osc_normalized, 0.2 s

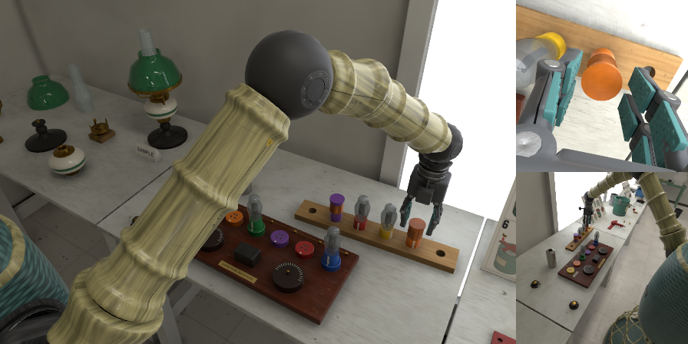R 780 -578 108, 0 1 -100, -1 -100 -1, 49. Camera -33 -620 852, 67 41 -62, 48 -87 -5

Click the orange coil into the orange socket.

[0.003, 0.001, -0.067, 0.000, 0.000, 0.000, 0.12]
